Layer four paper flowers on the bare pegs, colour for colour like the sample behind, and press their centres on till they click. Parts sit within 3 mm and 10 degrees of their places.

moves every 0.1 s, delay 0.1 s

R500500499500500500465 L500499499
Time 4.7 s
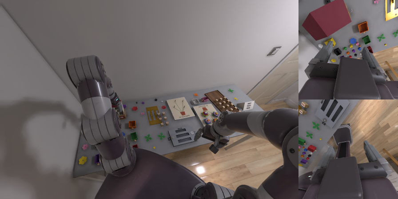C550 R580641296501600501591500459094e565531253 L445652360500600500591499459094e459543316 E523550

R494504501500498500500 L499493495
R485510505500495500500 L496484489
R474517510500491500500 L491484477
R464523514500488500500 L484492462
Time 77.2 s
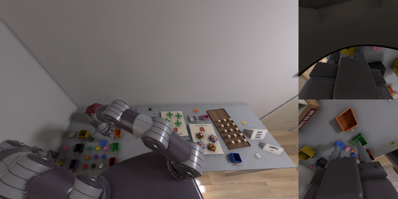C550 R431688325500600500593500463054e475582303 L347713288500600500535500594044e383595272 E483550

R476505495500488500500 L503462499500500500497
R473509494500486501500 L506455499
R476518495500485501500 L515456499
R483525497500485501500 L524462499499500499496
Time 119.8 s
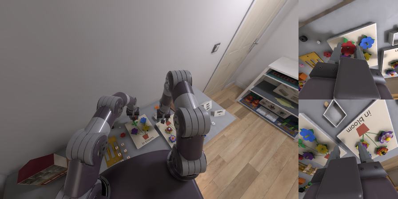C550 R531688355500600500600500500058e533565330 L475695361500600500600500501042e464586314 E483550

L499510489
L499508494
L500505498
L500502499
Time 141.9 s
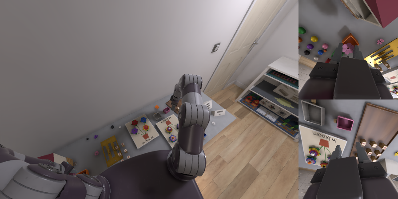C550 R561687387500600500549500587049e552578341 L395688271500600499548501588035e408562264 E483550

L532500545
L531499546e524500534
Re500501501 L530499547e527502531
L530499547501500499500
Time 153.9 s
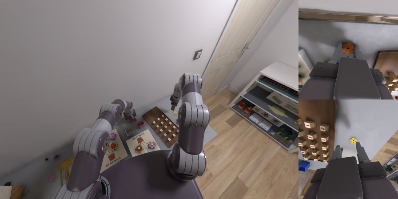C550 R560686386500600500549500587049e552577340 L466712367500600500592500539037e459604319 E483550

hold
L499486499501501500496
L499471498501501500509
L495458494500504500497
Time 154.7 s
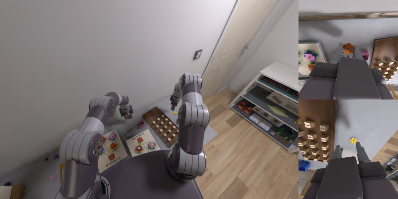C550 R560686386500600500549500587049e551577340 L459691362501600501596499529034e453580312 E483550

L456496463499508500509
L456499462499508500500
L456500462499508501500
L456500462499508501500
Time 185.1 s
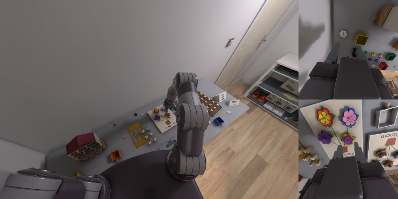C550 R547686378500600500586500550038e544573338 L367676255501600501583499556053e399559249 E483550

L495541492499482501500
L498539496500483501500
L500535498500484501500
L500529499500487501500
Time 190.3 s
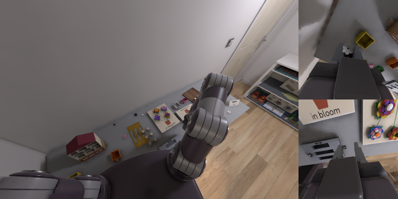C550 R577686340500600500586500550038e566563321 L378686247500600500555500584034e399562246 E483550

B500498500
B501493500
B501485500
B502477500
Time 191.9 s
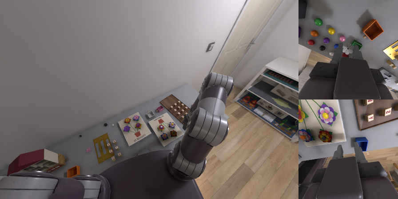C550 R577686340500600500586500550038e566563321 L378686247500600500555500584034e399562246 E483550

B506435501
B505438501
B505442500
B504448500
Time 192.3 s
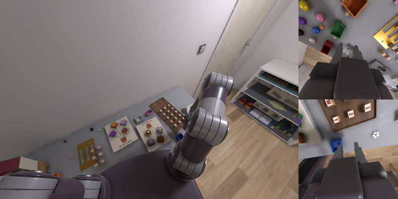C550 R576687340500600500586500550038e566563321 L378686247500600500555501584034e398562245 E483550

B504454500
B503462501
B503469501
B502476500
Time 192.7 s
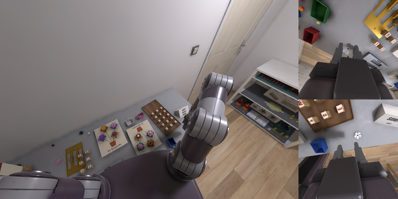C550 R576687339500600500586500550038e565563321 L378686247500600500555501584034e398562245 E483550

B501485500
B500494500
hold
hold
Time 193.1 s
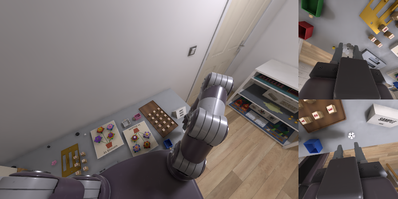C550 R576687340500600500586500550038e566563321 L378686247500600500555501584034e398562245 E483550

hold
hold
hold
L504499511
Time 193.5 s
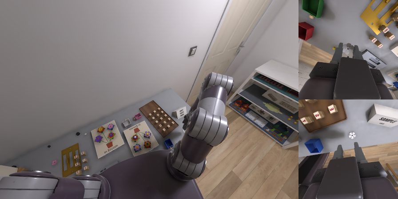C550 R577686340500600500586500550038e566563321 L378686247500600500555500584034e399562246 E483550

L507500523
L510501535500499500500
L513501544
L515501548501499500500
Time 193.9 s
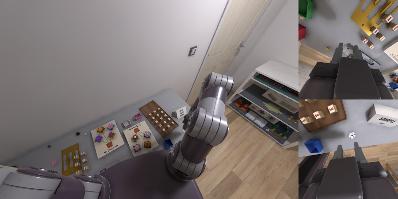C550 R577686340500600500586500550038e567563321 L383687261500600499554501584034e401562256 E483550

L516501549
L516501548
L515501548501499499500
L515501548
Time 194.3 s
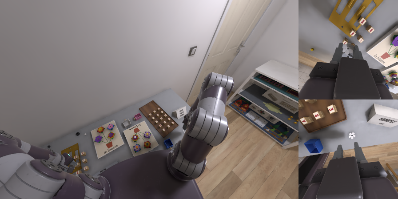C550 R577686340500600500586500550038e566563321 L389687282500600499553501585034e406563271 E483550

L515501548501499500500
L515501548
L515501547
L515501547502499499500
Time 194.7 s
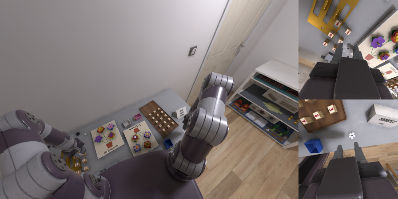C550 R577686340500600500586500550038e566563321 L396688302499600499552502585034e413565284 E483550

L515500548
L514500545501499499500
L512501540
L509505530501499500500
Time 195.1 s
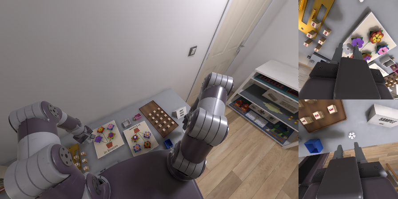C550 R577687339500600500586500550038e566563320 L402689321500600499551501586034e418569294 E483550

L506508519
L503506508
hold
hold
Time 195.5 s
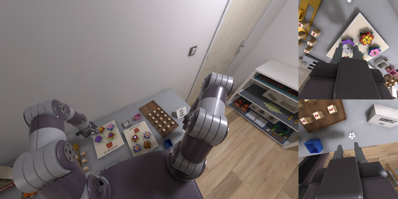C550 R577686339500600500586500550038e566563320 L404691326499600499551501586034e419572297 E483550

L500499499
hold
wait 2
L499499499
hold
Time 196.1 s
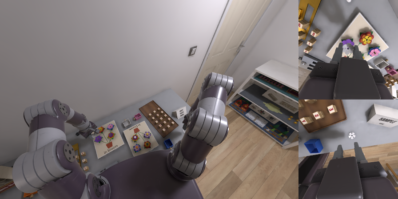C550 R577687339500600500586500550038e566563320 L404691326500600500551500586034e419572297 E483550

hold
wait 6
L505505497
L509510495
L509512495
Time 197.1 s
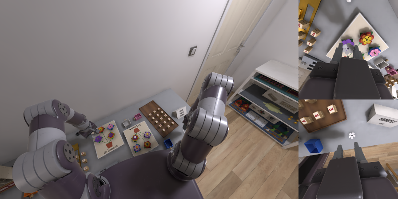C550 R577686339500600500586500550038e566563320 L405693326500600500551501586034e420573298 E483550

L507510496
L503508498
L501505499
L500502499
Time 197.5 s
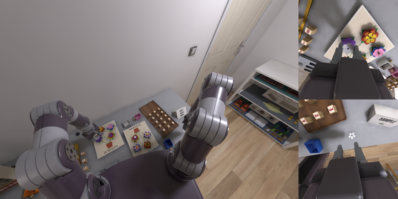C550 R577687339500600500586500550038e566563320 L407697325499600500551501586034e420576299 E483550

hold
hold
L499500499
L499502499
L500503499
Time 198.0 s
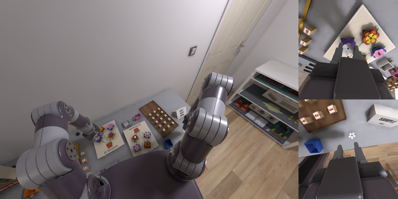C550 R577686339500600500586500550038e566563320 L407698325500600500551501586034e420577299 E483550

L500503499
L500504499
L500505499
L500507499
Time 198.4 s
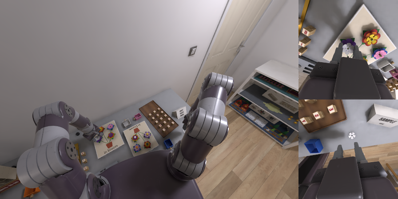C550 R577686339500600500586500550038e566563320 L407700325499600500551501586034e420578300 E483550

L500508499
hold
hold
hold
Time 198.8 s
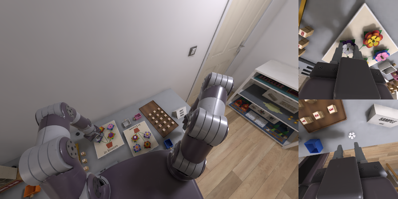C550 R577687339500600500586500550038e566563320 L407702325500600500551501586034e419580301 E483550

L500500499500500500514
hold
hold
hold
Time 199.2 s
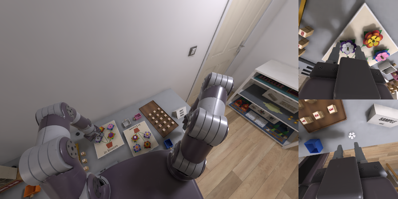C550 R577687339500600500586500550038e566563320 L407702325500600499551501586048e419580301 E483550

L499493499
L499481499
L494472496501495500500
L484468489500488500500
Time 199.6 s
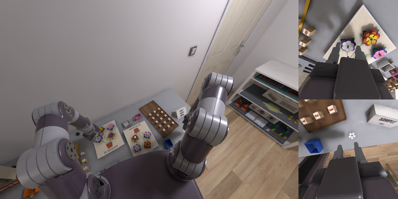C550 R577687339500600500586500550038e566563320 L406695324499600500548500588048e420574298 E483550

L473475482500483500500
L463489478500481499500
L458498476500481499500
L456500474499481500500
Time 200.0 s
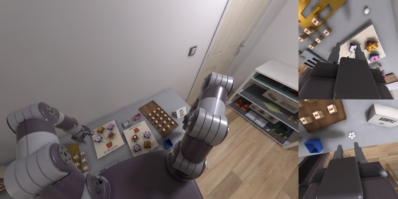C550 R577686339500600500586500550038e566563321 L392689316501600501523499597048e411570290 E483550

L457499474499481501500
L458500474500481501500
L457500474500481501500
L457500474499481500500
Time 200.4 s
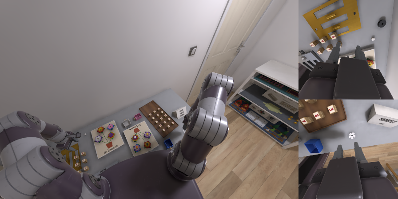C550 R577686339500600500586500550038e566563321 L373689306500600501495499600048e401572282 E483550

L456499474499480500500
L456500474500480501500
L457501474500481501500
L458502474499481501500
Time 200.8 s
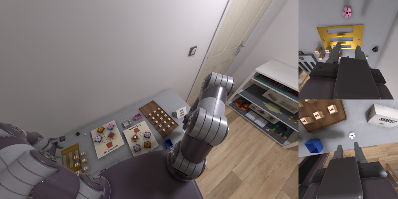C550 R577686339500600500586500550038e567563321 L354689296501600500466500594048e391576275 E483550

L463509477499482501500
L471520482500483501500
L481526489500486501500
L491525495500489501500
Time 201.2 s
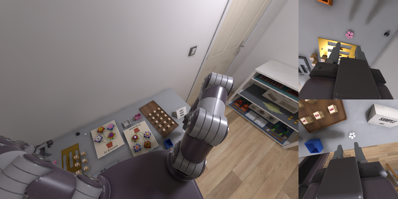C550 R577686340500600500586500550038e567563321 L342696289501600500444500583048e384587271 E483550

L498518498500493501500
L500508499
L501501499
hold
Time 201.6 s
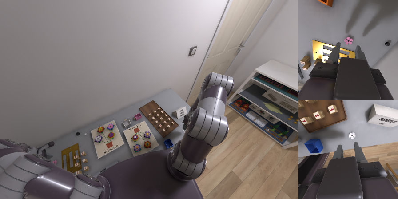C550 R577686339500600500586500550038e567563321 L341701288500600500439500579048e382591270 E483550

hold
hold
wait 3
L499510498500502500495
L497520497500504500500
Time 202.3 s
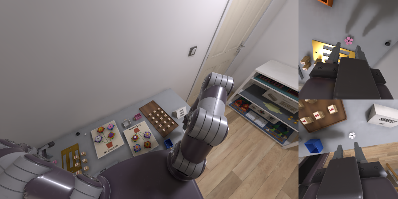C550 R577686340500600500586500550038e566563321 L340703288500600500440500580043e382592271 E483550

L497521498
L498517499
L500511500
L501505499
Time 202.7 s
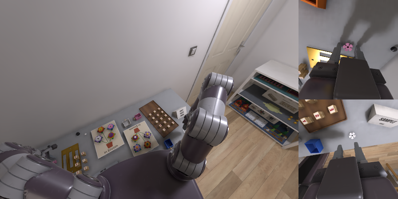C550 R577686340500600500586500550038e567563321 L340711288500600500442500581043e381600271 E483550

L501502499
hold
L501499500
hold
hold
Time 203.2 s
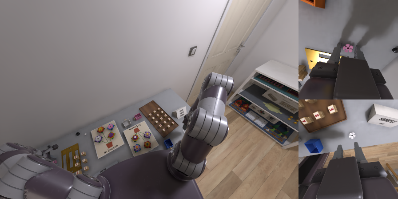C550 R577686340500600500586500550038e567563321 L340712288500600500442500581043e381600271 E483550

hold
L500499499500500500484
hold
hold
hold
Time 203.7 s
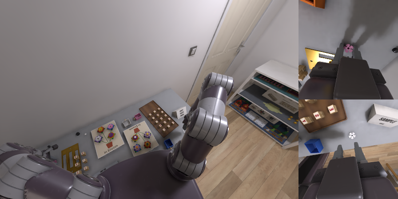C550 R577686340500600500586500550038e567563321 L340712288500600500442500581029e380600271 E483550

L501492500
L501479500500501500500
L504466501500505500500
L508454503500512500500
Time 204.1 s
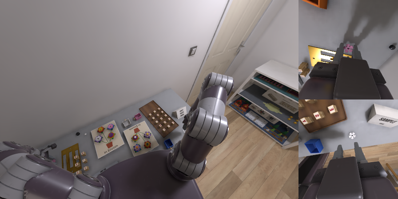C550 R577686339500600500586500550038e567563321 L340704288500600500445500583029e382593271 E483550

L519455509500517500500
L532466518500519499500
L542480524500519499500
L547491527500519499500
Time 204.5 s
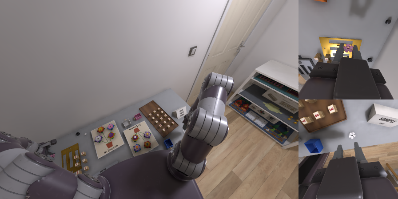C550 R577686340500600500586500550038e566563321 L352689295499600500469500595029e390577274 E483550

L549498528500519499500
L549500528500519499500
L549500528500519499500
L549499528500519499500
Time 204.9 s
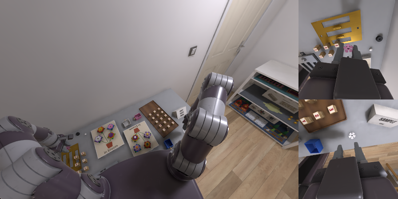C550 R577686339500600500586500550038e567563321 L373689307499600500496500600029e401572283 E483550

L549500528500519499500
L549500529501519499500
L548500527501518499500
L544499526500517500500
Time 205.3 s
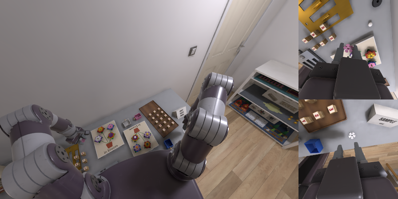C550 R577686339500600500586500550038e566563320 L393689319499600500524500597029e413570292 E483550

L537503521500515499500
L526508514500512499500
L514508507501508499500
L506504502
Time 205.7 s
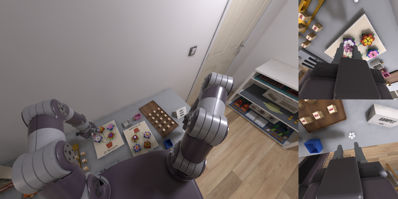C550 R577687339500600500586500550038e566563320 L405691325499600500541501591029e420571297 E483550

hold
hold
hold
hold
hold
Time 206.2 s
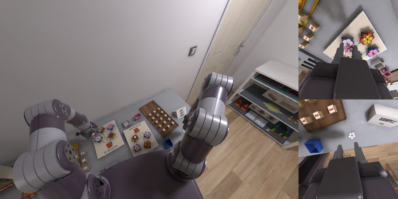C550 R577687339500600500586500550038e566563320 L406691326500600500541500591029e420571297 E483550

hold
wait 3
L503505497
L505510496
L505511496
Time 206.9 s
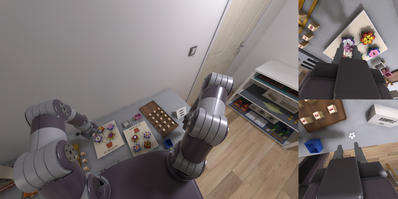C550 R577686339500600500586500550038e566563320 L407694325500600500541500591029e420573298 E483550

L504510497
L502507498500500500500
L500505499
hold
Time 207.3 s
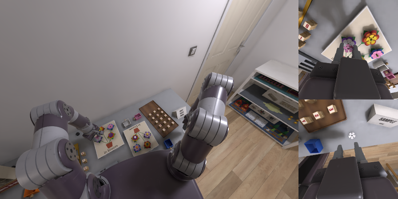C550 R577686339500600500586500550038e566563320 L408697324500600500541500591029e420576299 E483550

hold
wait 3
L500499498
hold
hold
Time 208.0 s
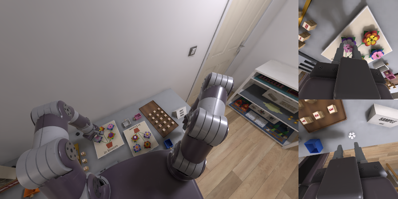C550 R577686339500600500586500550038e566563320 L408698324500600500541500591029e420576299 E483550

hold
L499501499
L499502499
L500503499
L500503499
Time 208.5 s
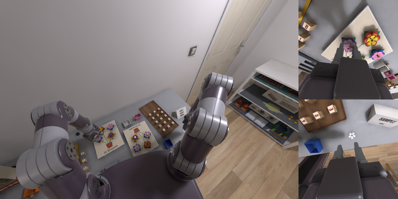C550 R577686339500600500586500550038e566563320 L408698324500600500541500591029e420577299 E483550

L500505499
L500507499
L500505499
hold
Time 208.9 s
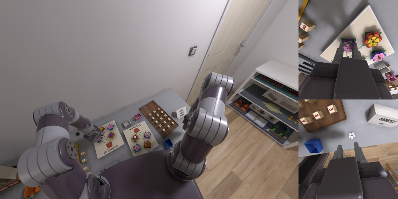C550 R577686339500600500586500550038e566563320 L408701324500600500541500591029e419579300 E483550

hold
R500499499500500500505 L500500499500500500509
hold
hold
